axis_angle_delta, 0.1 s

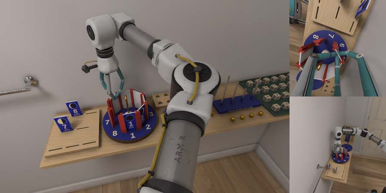R 701 -260 123, 5 2 -100, 96 -28 5, 0, tips 0 -6 198, 7 4 199, -4 1 198. Base. Camera 101 -262 592, 75 -17 -64, -27 -96 -7

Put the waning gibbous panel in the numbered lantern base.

position: 0.0 0.0 -0.1; rotation: 0.47 -0.83 0.30 0.1; gripper: 2.5; thumb: 0.0 1.7 -0.7; index: -2.6 -1.6 -1.3; middle: 2.4 -1.2 -1.2
base: 0.0 0.0 0.0
